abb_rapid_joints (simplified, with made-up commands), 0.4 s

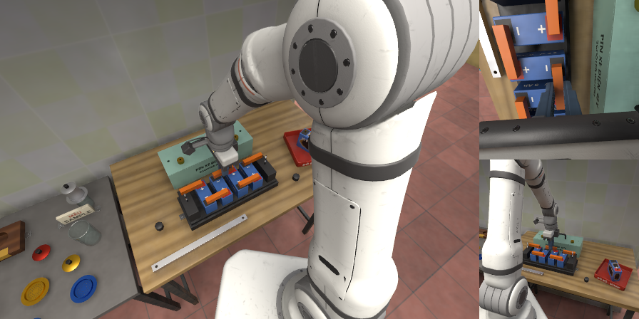R joints -40 16 124 0 40 -89, 377 265 850, 0 0 -100, 78 63 1, 13. Torso joints 387. Base. Head 8 53. Camera -3 160 1410, 60 9 -79, 14 -99 0
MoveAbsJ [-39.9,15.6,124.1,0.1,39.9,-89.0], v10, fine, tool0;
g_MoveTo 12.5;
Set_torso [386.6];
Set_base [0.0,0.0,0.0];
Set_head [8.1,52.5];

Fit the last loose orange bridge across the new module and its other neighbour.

MoveAbsJ [-39.9,16.7,124.6,0.2,38.3,-89.1], v30, fine, tool0;
g_MoveTo 0.0;
Set_base [-0.1,0.0,0.0];
Set_head [7.9,52.5];
